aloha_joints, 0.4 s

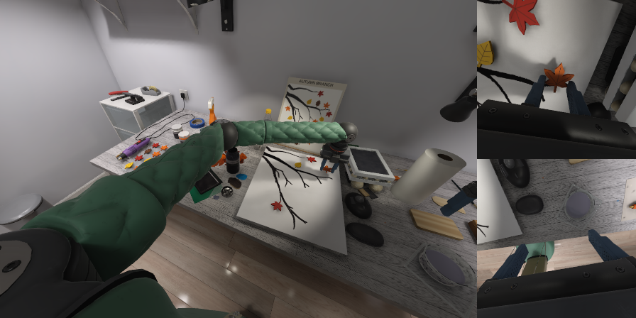R joints 125 83 -117 133 98 -93 50, 523 -423 1041, 0 0 -100, 0 -100 0, 110. L joints 77 7 -87 73 77 -87 65, 842 -173 819, 0 0 -100, -3 -100 0, 39. Torso joints 630. Base. Head 21 41. Camera 141 24 1397, 70 27 -66, 35 -93 -1
[1.349, 0.124, -1.518, 1.281, 1.347, -1.524, 1.126, 0.35, 2.189, 1.443, -2.046, 2.327, 1.709, -1.620, 0.872, 1.00, 0.630, 0.000, 0.000, 0.000, 0.363, 0.710]

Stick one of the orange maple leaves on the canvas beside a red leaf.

[1.343, 0.122, -1.521, 1.274, 1.342, -1.520, 1.119, 0.26, 2.189, 1.444, -2.047, 2.326, 1.708, -1.620, 0.871, 1.00, 0.630, 0.000, 0.000, 0.000, 0.362, 0.710]
